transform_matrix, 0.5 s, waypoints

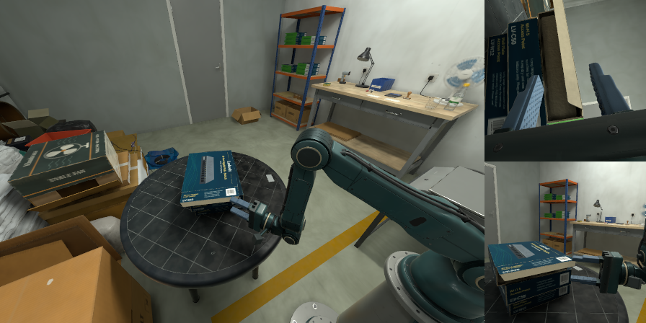R 462 293 894, 84 53 4, -6 2 100, 52. Camera 97 458 1383, 71 -39 -58, -48 -88 0
matrix: -0.532 -0.060 0.845 0.462 0.845 0.024 0.534 0.293 -0.053 0.998 0.038 0.894; gripper: 0.052

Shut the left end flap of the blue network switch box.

matrix: -0.484 -0.061 0.873 0.499 0.873 0.028 0.486 0.279 -0.054 0.998 0.040 0.862
